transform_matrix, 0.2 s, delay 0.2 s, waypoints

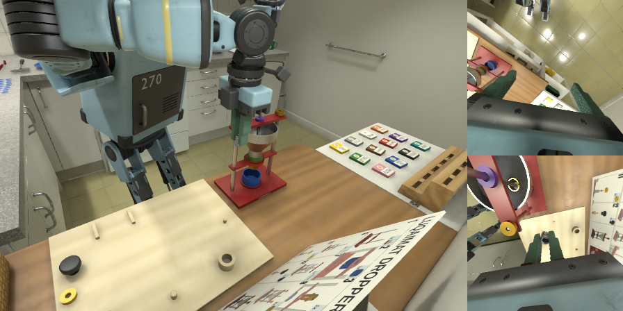R 534 -225 232, 0 0 -100, 91 -41 0, 15. L 390 190 349, 0 0 -100, 0 100 0, 110. Base. Camera 730 -638 488, -37 74 -56, 87 49 6
right matrix: 0.411 0.912 -0.004 0.534 0.912 -0.411 0.002 -0.225 0.000 -0.004 -1.000 0.232; gripper: 0.015
left matrix: -1.000 -0.002 0.000 0.390 -0.002 1.000 0.000 0.190 0.000 0.000 -1.000 0.349; gripper: 0.110
base: 0.000 0.000 0.000

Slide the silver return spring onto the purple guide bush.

right matrix: 0.411 0.912 -0.001 0.531 0.912 -0.411 0.004 -0.191 0.003 -0.002 -1.000 0.269; gripper: 0.009
left matrix: -1.000 -0.002 0.000 0.389 -0.002 1.000 -0.001 0.190 0.000 -0.001 -1.000 0.350
